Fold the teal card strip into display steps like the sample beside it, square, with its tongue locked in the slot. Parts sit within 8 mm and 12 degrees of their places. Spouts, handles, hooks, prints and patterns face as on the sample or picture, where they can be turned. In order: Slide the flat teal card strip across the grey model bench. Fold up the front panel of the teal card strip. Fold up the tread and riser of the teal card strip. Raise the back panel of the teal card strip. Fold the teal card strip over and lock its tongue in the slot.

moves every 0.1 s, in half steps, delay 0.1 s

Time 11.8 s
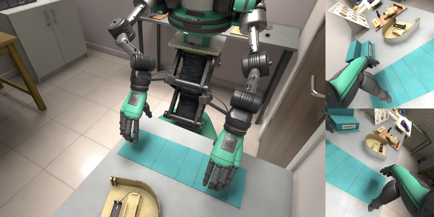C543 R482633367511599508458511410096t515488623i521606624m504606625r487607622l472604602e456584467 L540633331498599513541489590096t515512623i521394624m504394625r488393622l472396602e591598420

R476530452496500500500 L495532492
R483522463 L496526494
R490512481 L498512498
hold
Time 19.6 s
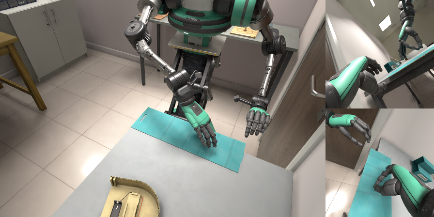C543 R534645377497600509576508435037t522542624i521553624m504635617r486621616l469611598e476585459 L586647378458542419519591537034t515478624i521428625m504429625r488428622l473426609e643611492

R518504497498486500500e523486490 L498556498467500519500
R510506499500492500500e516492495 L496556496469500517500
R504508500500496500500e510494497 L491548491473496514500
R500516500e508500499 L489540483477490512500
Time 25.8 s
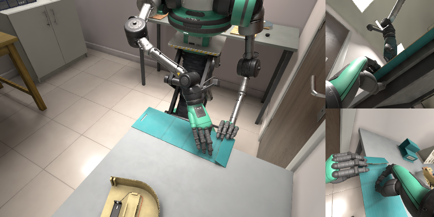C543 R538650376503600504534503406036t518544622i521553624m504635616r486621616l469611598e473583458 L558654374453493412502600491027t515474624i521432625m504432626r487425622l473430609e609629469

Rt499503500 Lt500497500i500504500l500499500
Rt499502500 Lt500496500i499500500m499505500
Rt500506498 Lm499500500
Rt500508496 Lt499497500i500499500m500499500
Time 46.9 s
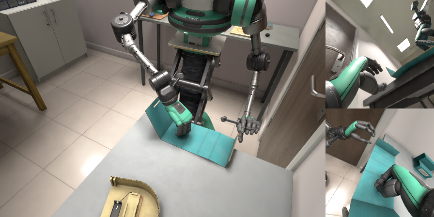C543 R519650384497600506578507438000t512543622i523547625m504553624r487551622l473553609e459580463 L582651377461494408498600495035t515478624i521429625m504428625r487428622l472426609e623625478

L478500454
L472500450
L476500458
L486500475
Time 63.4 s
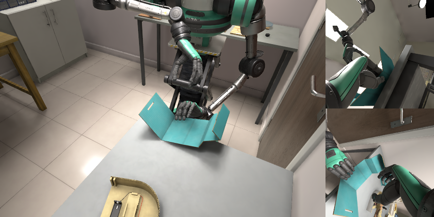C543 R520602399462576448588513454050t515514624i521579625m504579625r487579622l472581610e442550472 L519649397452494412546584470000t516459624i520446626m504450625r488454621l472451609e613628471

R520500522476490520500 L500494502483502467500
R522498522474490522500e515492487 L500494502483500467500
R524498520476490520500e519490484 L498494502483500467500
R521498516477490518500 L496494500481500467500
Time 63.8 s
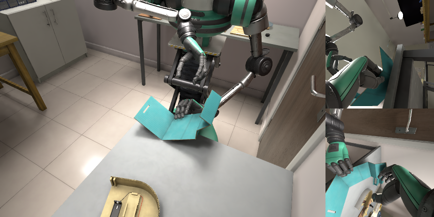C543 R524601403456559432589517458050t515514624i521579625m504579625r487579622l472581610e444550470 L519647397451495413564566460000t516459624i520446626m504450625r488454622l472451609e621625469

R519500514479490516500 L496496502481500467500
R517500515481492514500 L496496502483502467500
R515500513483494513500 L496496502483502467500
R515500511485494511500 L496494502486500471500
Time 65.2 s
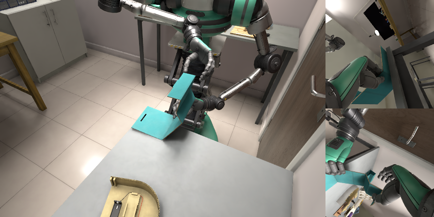C543 R530600407456535417590524462050t515514624i521579625m504579625r487579622l472581610e450550465 L517646398449498414582528451000t516460624i521447626m504450625r488453622l472451609e629620467

hold
hold
R501500494500500502500t500505500i500495500m500495500r500495500l500496500
R505500484500500504500
R506498473502500506500t500505500i500495500m500495500r500495500l500496500
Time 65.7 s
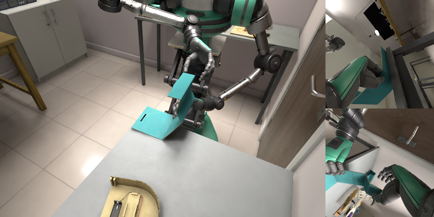C543 R530600407456535417590524462049t515515624i521579625m504579625r487579622l472581610e450550465 L517646398449498414582528451000t516460624i521447626m504450625r488453622l472451609e629620467

R503498468504500506500t500504500i500495500m500495500r500495500l500496500
R499498468502500504500i500495500m500495500r500495500l500496500 Lt500469485i498523489
R491498469500500502500t500503500i500496500m500495500r500495500l500496500
R485500469t500503500i500496500m500495500r500495500l500496500
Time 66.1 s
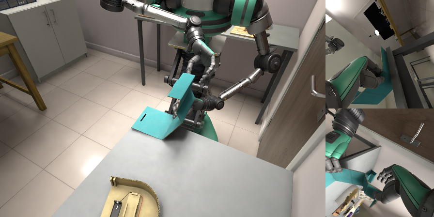C543 R531600400454535418588529463035t515521624i521571625m504571625r487571622l472574610e453549464 L517646398449498414582528451000t516460624i521447626m504450625r488453622l472451609e629620467

R483500467t500503500i500496500m500495500r500495500l500495500e494492504
R486500471t500503500i500496500m500495500r500495500l501495500 L500498500
R488498479t499503500i500495500m500495500r500495500l501494500
R493498489t499504500i500495500m500495500r500494500l500494500
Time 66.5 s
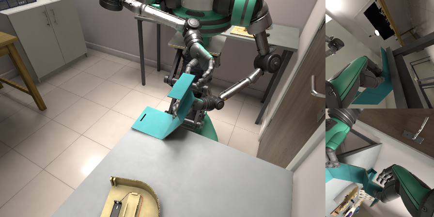C543 R527600393454534418588529463026t516524624i521566625m504565625r487565622l472569610e452548464 L517646398449498414582528451000t515460624i521447626m504450625r488453622l472451609e629620467

Ri500495500m500495500r500494500l500494500
Rt500504500i500495500m500495500r500494500l500494500
Rt500504500i500495500m500495500r500494500l500494500
Rt500504500i500495500m500495500r500494500l500494500
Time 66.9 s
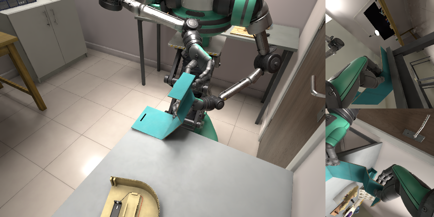C543 R527600392454534418588529463016t515528624i521560625m504558625r487558622l472561610e451548465 L517646398449498414582528451000t515460624i521447626m504450625r488453622l472451609e629620467

Rt500504500i500495500m500495500r500495500l500494500
R492504505498500496500t500504500i500495500m500495500
R479510512495500490500t500505500i500495500 L500500500
R462518521490500481500t500505500 L500500500500500502500
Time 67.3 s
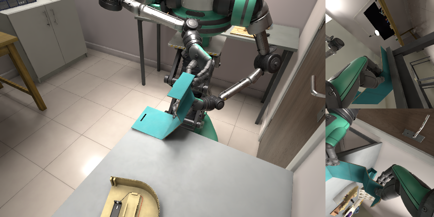C543 R526600392455534418589528463005t515533624i521554626m504552625r487551622l472554610e451549465 L517646398449498414582528451000t515460624i521447626m504450625r488453622l472451609e629620467

R446526527486500473500t500505500i500498500 L500500500502500506500
R440532529483500467500t501506498i499494498m500498499r500496500l500496500 L500500500502500506500
R442536529483500465500t502518493i499487495m501495498e436568578 L500500500502500506500
R452538524483500465500t502529486i498479491m501492496 L500502500502500506500
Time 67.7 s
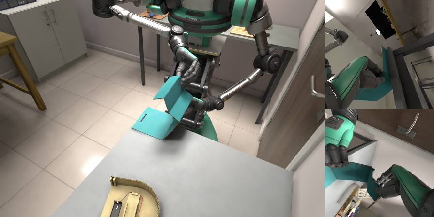C543 R516605397461534415592508461002t516535625i521554627m504550625r487550622l472552610e438559476 L517646398449498414582530451000t515460624i521447626m504449625r487452622l472451609e629621467

R463538517483500465500t502532484i498478489m501493496 L502502500504500506500t500469484m501507496r501507496
R471540510483502465500i497476489m500494497 L502500498504500506500l501502499
R476540506481502467500t501530486e492566551 L502500498502500506500
R480542504481502467500i498475488e499558540 L502500500503500508500
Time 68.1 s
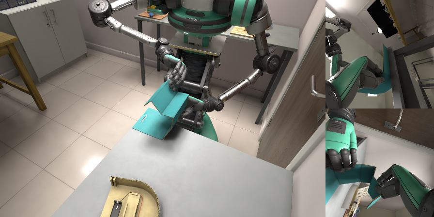C543 R509612401470533410590479462000t518539623i521554627m505546624r487547622l472549610e429574491 L517646398449498414580534451000t514461625i521449626m504449625r486451623l472450610e628621468

R482542501483500467500t500529486i497474488 L502500500505500508500
R484546501483500467500 L500502500504500506500
R486546499483502467500 L502500500502500506500
R486550499483502467500 L502500500502500506500
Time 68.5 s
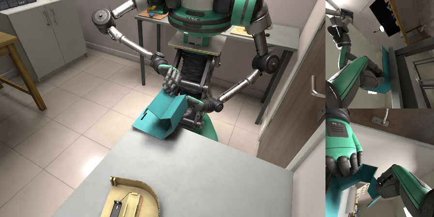C543 R506620403478527406582453467000t518539624i522555627m504546624r487547622l472549610e430586498 L517646398449497414579539452000t514460624i521448626m504449625r486452622l472452609e627622468

R484554499483502467500e522540498 L502500500503500508500
R482558501485502469500t498529486 L500500500505500508500
R482560503486502473500 L500500500505500508500m500506497r502503498
R484556503490500481500 L502500500503500508500
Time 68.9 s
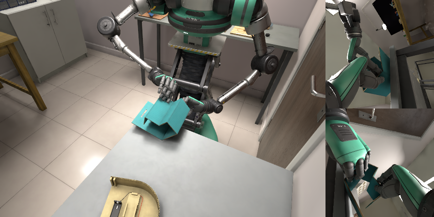C543 R504629404483521404569433473000t518539624i522554627m504546624r487547622l472549610e434595500 L518646398449497414577544453000t515460624i521447626m504450624r487454621l473452609e626622468

R486548503493500489500 L502500502502500506500
R490538501498502494500 L500500502502500504500
R492532501500502498500 L500500502
R494524499 L502500502500500502500
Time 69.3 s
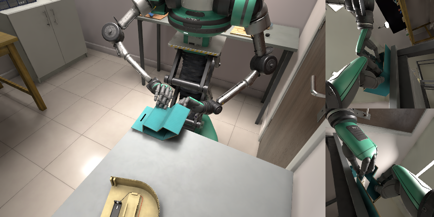C543 R501640405486516402559422478000t517538624i522554627m504546624r487547622l472549610e438601499 L518647398450497414575549455000t515460624i521447626m503450625r488453621l473452609e625623468

R496518498
R496512496t498529486m501492495
R496508496 L500496502i498523488r500503498
hold
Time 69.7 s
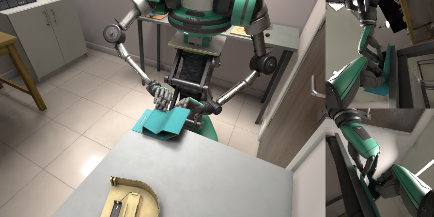C543 R501643406486516402559422479000t516539624i522553627m503548625r487547622l472549610e440602499 L518647398450496414574550455000t515460624i521447626m503450625r488453621l473452609e625623469

Rt499528486m503490494
hold
hold
hold
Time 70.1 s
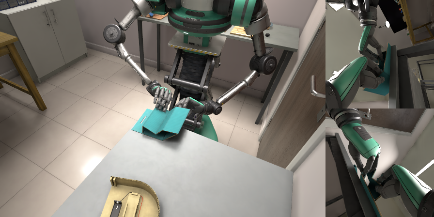C543 R501643406486516402559422479000t515539624i522553626m503548624r487547622l472549610e440602499 L518647398450496414574550455000t515460624i522447626m503450625r487452621l473452609e625623469

hold
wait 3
R494498497502500500500 L500496502498500494500
R492490499502500498500 L498496502493500487500
R488480501501498494500 L498496502488502477500
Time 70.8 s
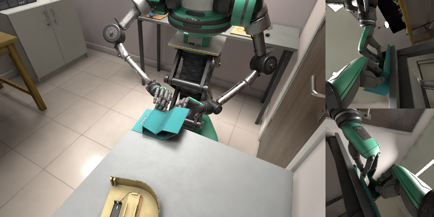C543 R500643406486517402558422478000t516539624i522553626m504548624r487547622l472549610e439602499 L517647398450497414576547454000t515460624i522447626m503450625r487452621l473452609e625623469

R488474503501496492500 L498496504483502469500
R486476503501494492500 L496496504483500465500
R488482503499492490500e486480501 L494498504483500465500r501502499
R486490505497492488500 L494498504481500465500
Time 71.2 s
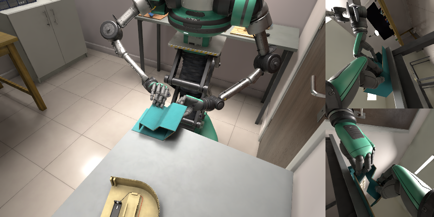C543 R497638407490518402554419479000t515538624i522552626m504547624r487547622l472549610e436598501 L517646398449498414584524450000t515460624i522447626m503450624r488454620l473452609e629621468

R486496505497492484500 L494498504481500465500
R484500505497492482500 L492500505483500465500i497525488m501505498r500500501
R485502507496490480500 L492500505483502465500t498469485r500501500
R485502507494490478500 L492498503483502465500
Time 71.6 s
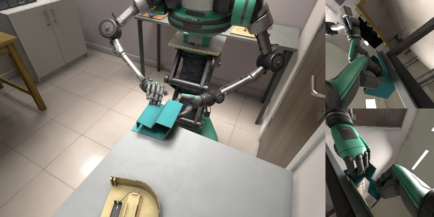C543 R494638408498516401545412485000t515538624i522552626m504547624r487547622l472549610e434597502 L515646399449500414586496449000t516460624i521446626m504451624r488454621l473452609e632619466

R485502507494490478500 L494498502483500465500m501504498r500502499
R488502505494492480500 L494500502486500471500
R490502505497494484500 L494500502488502479500
L496500500493502487500
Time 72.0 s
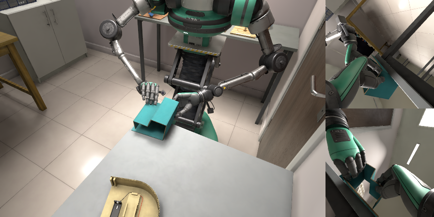C543 R491638410506512401533406491000t515538624i522552626m504547624r487547622l472549610e435598502 L514646400449502414582472451000t516460625i521446627m504451625r488456620l473452609e633617463

R502500500500496496500 L498500500498500494500
hold
hold
R504500500500494500500 L498500500500500498500
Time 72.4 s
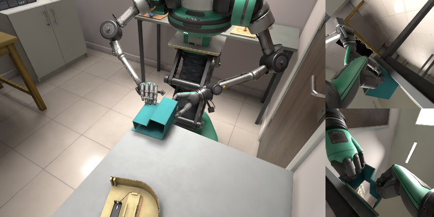C543 R491638410508511401530405492000t515538624i522552626m504547624r487547622l472549610e435598502 L514646400449502414581468452000t517460625i521446627m505451625r488456620l473452609e633617462

R504504498500488500500 L498500500498500496500
R504506496500480500500 L498500500495502492500
R504506496500476500500 L496500500495502490500
R504506496500478500500 L496500500497500492500
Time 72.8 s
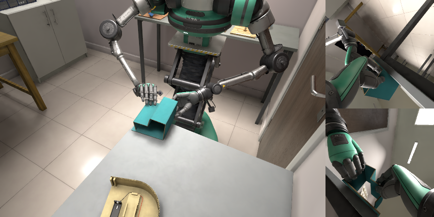C543 R491639410518511402530405495000t515537624i522552626m504547623r487547622l472549610e435597501 L514646400449502414580464452000t517460625i521445627m505451624r488456620l473452609e633616461

R506504498500482500500 L496500500498500494500t496469484i497526487m500502499r500501500
R506500498
hold
hold
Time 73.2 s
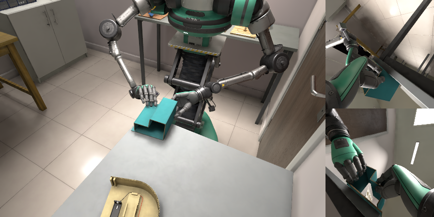C543 R491640409527511404530405498000t515537624i522551626m504547623r487547622l472549610e435596499 L514646400450502414579461453000t517460625i522445627m504452624r488457620l473452609e633616461

R506500500
R508500497
R508502497m501492496 Lt494469484
R506506500
